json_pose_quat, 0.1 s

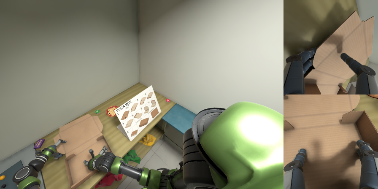R 508 88 879, 70 1 -71, 6 -100 4, 126, tips 0 -75 146, 12 74 147, -12 77 145. L 684 275 899, 53 -36 -77, 55 -55 63, 52, tips 0 35 145, 12 -34 146, -12 -36 147. Base. Head -33 41. Camera 100 -45 1700, 63 -41 -66, -54 -84 0
{"right": {"position": [0.508, 0.088, 0.879], "rotation": [0.009, 0.925, 0.036, 0.378], "gripper": 0.126, "thumb": [0.000, -0.075, 0.146], "index": [0.012, 0.074, 0.147], "middle": [-0.012, 0.077, 0.145]}, "left": {"position": [0.684, 0.275, 0.899], "rotation": [0.287, 0.861, 0.379, 0.181], "gripper": 0.052, "thumb": [0.000, 0.035, 0.145], "index": [0.012, -0.034, 0.146], "middle": [-0.012, -0.036, 0.147]}, "base": [0.000, 0.000, 0.000], "head": [-0.571, 0.723]}

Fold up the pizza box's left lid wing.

{"right": {"position": [0.507, 0.085, 0.863], "rotation": [0.016, 0.929, 0.035, 0.367], "thumb": [0.000, -0.074, 0.146], "middle": [-0.012, 0.073, 0.147]}, "left": {"position": [0.684, 0.275, 0.900], "rotation": [0.285, 0.862, 0.380, 0.178], "gripper": 0.051, "middle": [-0.012, -0.031, 0.146]}}
